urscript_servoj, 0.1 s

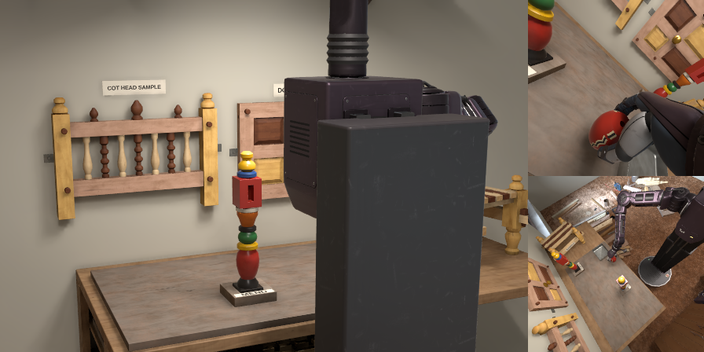R joints 84 61 -124 100 29 -36 84, 503 -297 134, 0 0 -100, 100 -7 0, 52, tips 12 8 104, 20 73 106, 5 72 105, -9 36 47, -18 35 42. Torso joints 860. Base. Camera -898 576 631, 89 -41 -19, -42 -91 0
servoj([1.4631, 1.0641, -2.1562, 1.7421, 0.5120, -0.6317, 1.4686])
rq_move(91)
set_thumb([0.012, 0.008, 0.104])
set_index([0.020, 0.073, 0.106])
set_middle([0.005, 0.072, 0.105])
set_ring([-0.009, 0.036, 0.047])
set_little([-0.018, 0.035, 0.042])
set_torso([0.860])
set_base([0.000, 0.000, 0.0000])

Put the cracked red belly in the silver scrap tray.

servoj([1.4865, 1.1317, -2.1826, 1.6192, 0.6228, -0.5000, 1.3335])
rq_move(138)
set_thumb([0.013, 0.020, 0.104])
set_index([0.019, 0.066, 0.106])
set_middle([0.005, 0.066, 0.104])
set_ring([-0.009, 0.036, 0.046])
